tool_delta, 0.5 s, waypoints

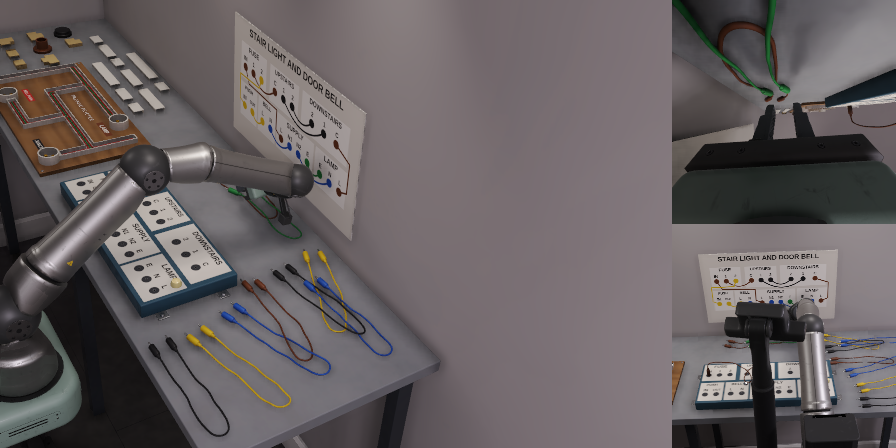R -123 1115 1653, -55 53 65, -77 0 -64, 26. Base. Camera 1168, 5 59 80, 100 -9 0

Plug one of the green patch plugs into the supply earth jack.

R509501549501500501500
